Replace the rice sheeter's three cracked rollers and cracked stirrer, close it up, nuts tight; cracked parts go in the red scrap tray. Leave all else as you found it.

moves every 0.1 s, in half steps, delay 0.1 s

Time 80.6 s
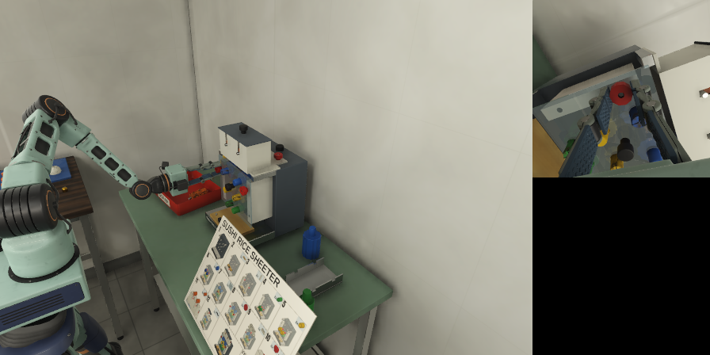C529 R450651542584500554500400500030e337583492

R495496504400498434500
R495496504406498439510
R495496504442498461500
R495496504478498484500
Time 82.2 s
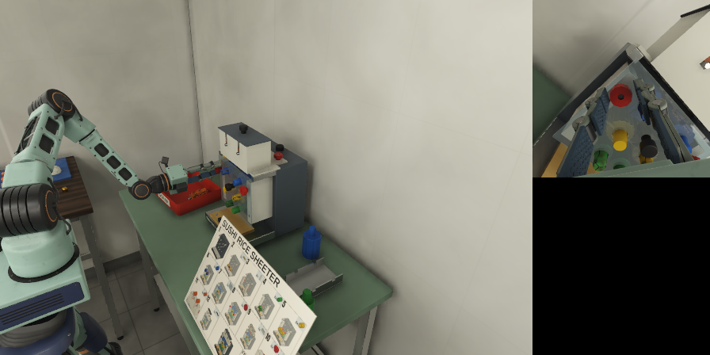C529 R450650542584500554530417452041e344577492

R502500499600498566500
R500500500600498566500
R502502499601500565500
R501502502601500565500
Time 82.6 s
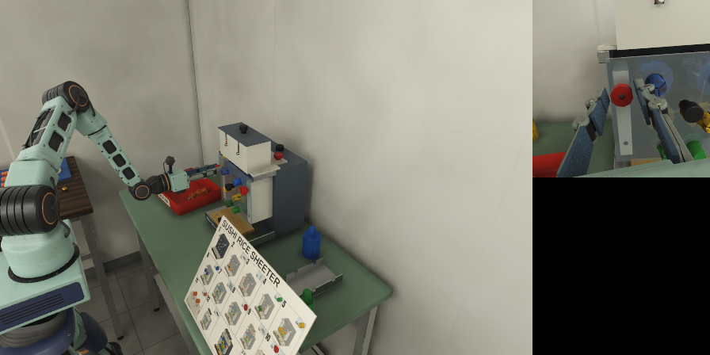C529 R450650542584499554554504416041e360570491

R501500502599500564500
R500500500599498564500
R502502499601500565500
R500502500600500566500e550492491
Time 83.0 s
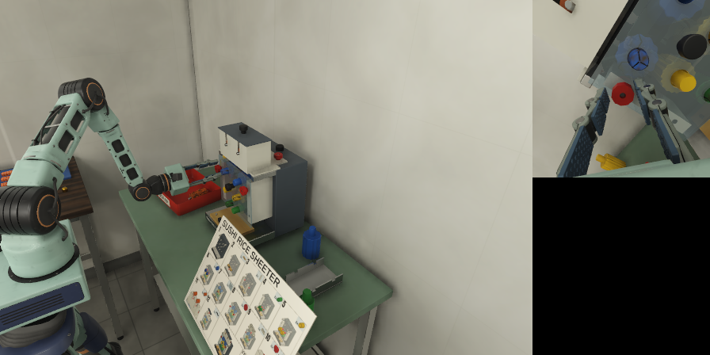C529 R450651542584499554538572442041e370567490

R500500500601498565500
R500500500601498565500
R502502499599500564500
R500500500600500566500
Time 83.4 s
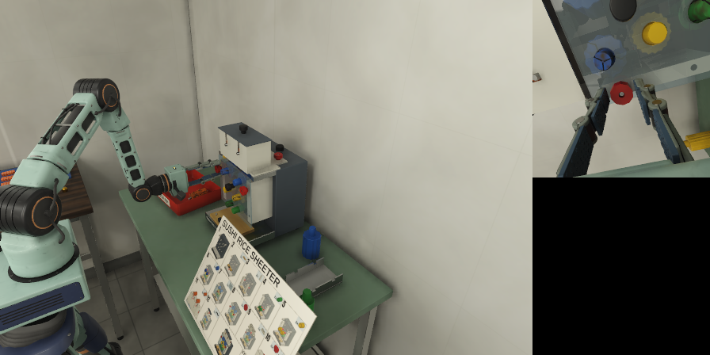C529 R450651542584500554487597521041e384565487

R500500500594498561482
R500500500559498536500
hold
R500498500503500500500
